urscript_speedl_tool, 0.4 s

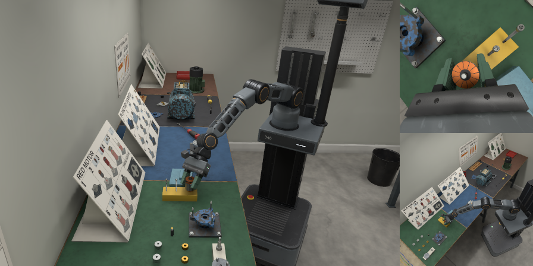R -15 769 1073, -36 73 -58, -85 0 52, 39. Base. Camera 840, 2 45 89, 100 -4 0

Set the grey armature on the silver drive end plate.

speedl(in_tool([0.068, 0.006, -0.113, 0.00, 0.00, 0.00]), a=5)
rq_move(176)
set_base([0.000, 0.000, 0.000])
